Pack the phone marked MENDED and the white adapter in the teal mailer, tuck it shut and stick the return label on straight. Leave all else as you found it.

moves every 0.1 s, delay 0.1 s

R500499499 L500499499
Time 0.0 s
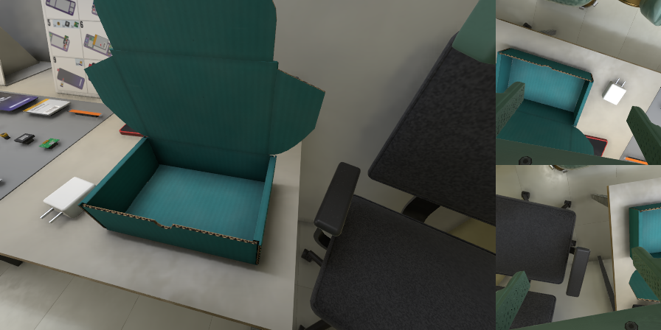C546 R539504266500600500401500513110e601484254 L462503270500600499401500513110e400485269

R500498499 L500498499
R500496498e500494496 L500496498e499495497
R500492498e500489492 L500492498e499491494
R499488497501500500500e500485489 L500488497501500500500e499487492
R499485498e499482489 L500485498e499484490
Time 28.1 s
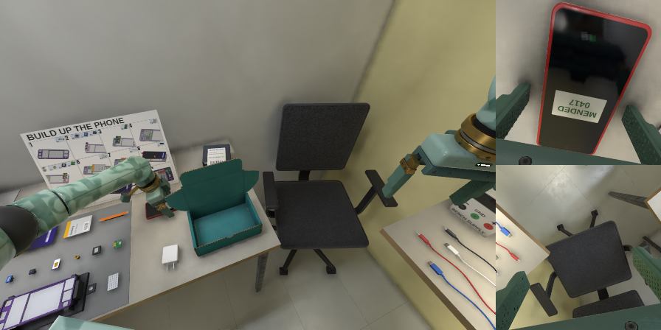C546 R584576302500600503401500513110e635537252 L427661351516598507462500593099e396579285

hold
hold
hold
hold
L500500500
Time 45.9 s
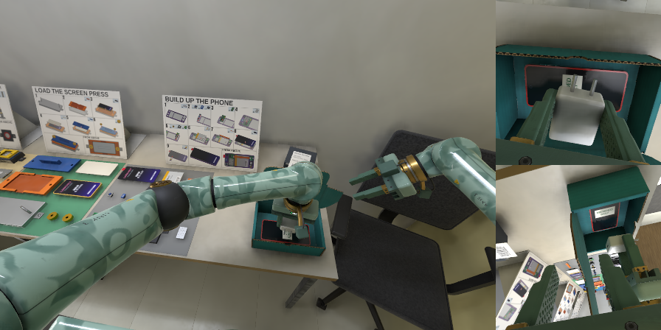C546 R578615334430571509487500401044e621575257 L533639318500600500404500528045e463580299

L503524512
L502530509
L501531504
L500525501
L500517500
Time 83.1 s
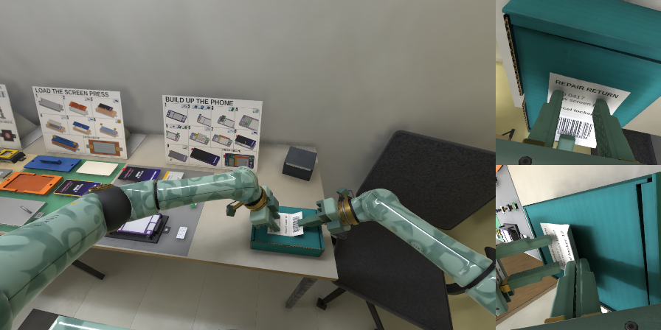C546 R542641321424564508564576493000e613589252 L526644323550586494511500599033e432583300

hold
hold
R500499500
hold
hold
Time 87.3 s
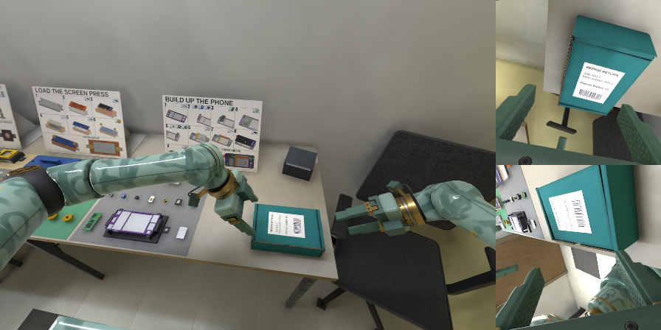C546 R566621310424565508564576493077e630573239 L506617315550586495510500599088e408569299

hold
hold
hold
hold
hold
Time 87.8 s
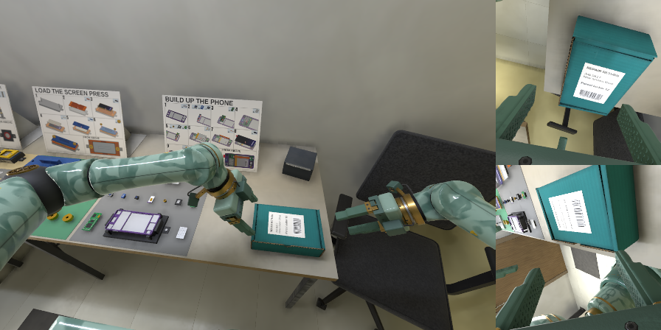C546 R566621310424565508564576493077e631573239 L506617314550586495510500599088e408569299

hold
hold
hold
hold
hold
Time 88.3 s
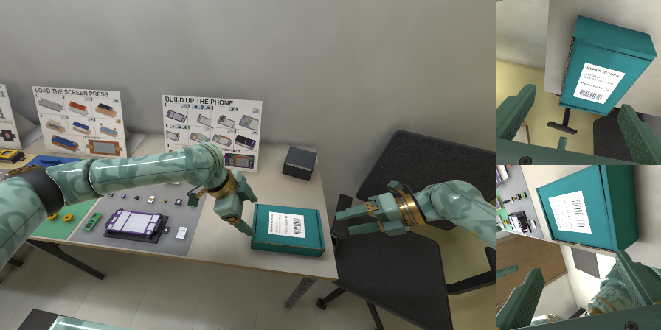C546 R566621310424565508564576493077e631573239 L506617314550586495510500599088e408569299

done
